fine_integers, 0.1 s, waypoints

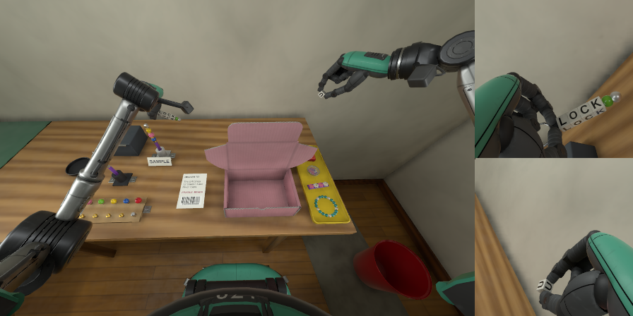R 579 -261 1038, 30 30 -90, 64 64 43, 3, tips 15 34 124, 16 59 125, 7 45 64, -10 42 57, -22 41 52. L 614 266 946, 22 42 -88, -97 -1 -25, 0, tips 18 -36 106, 19 -56 108, 7 -45 65, -10 -43 57, -22 -41 52. Base. Head -1 43. Camera 159 -2 1274, 61 -2 -79, -2 -100 0
57920,-26124,103764,11121,26894,5997,279,1514,3436,12439,1566,5935,12525,677,4495,6412,-1017,4215,5748,-2175,4123,5184,61435,26595,94628,-19379,18198,1835,0,1769,-3615,10609,1864,-5558,10799,669,-4478,6451,-1016,-4273,5738,-2199,-4088,5224,0,0,0,-212,7549

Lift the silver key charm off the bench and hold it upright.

58005,-26192,103836,10948,26972,5939,0,1567,4096,12256,1641,5376,12363,673,4496,6403,-1046,4155,5737,-2116,4042,5238,57881,26421,98492,-19280,17751,1229,0,1870,-4214,10311,1981,-4961,10503,670,-4483,6301,-1019,-4256,5589,-2127,-4162,5057,10,17,-4,-212,7549
